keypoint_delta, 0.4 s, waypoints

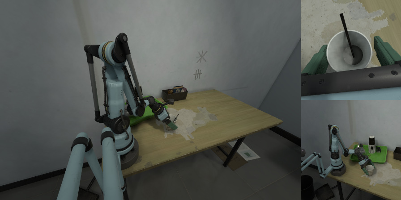R 133 436 503, 65 75 10, 16 0 -99, 94. Camera 1243, 0 49 87, 100 0 0

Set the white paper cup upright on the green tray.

R500500500505500473497500527
